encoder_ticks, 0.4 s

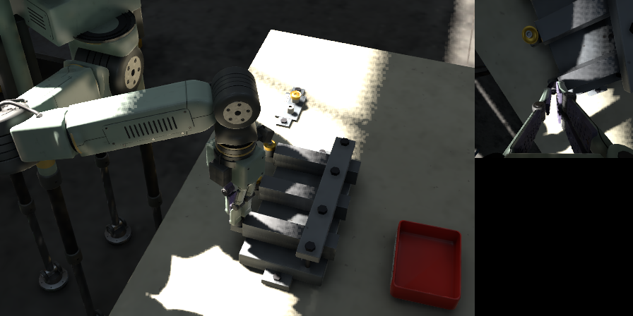R joints 67 105 -72 112 -69 101 -42, 644 -55 89, 0 0 -100, 100 4 0, 8. Torso joints 583. Base. Camera 1134 -553 895, -50 51 -70, 72 70 0
2807,3245,1234,3325,1267,3193,1566,8,583,0,0,2048

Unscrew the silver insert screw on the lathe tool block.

2794,3246,1233,3313,1265,3196,933,0,582,0,0,2048
